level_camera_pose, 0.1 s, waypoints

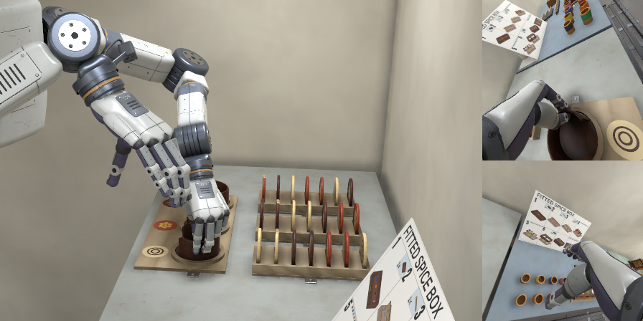R -123 374 937, 0 100 0, 90 0 -44, 96, tips 15 -12 123, 21 106 124, 4 106 125, -13 107 122, -28 104 102. L -70 663 1334, -2 100 4, -36 -5 93, 0, tips 14 -37 125, 24 -51 126, 6 -54 125, -10 -43 56, -22 -42 51. Base. Camera 1511, 1 33 94, 100 -2 0
R469593484500600500590500456096t500500500i500500500m500500500r500500500l500500500 L482666583498600504464495593000t500500500i500500500m500500500r500500500l500500500 B500500500

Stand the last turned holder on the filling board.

R469594484 L482666583498600504464495593014t501510500i500489500m500490500r500501502l501501501
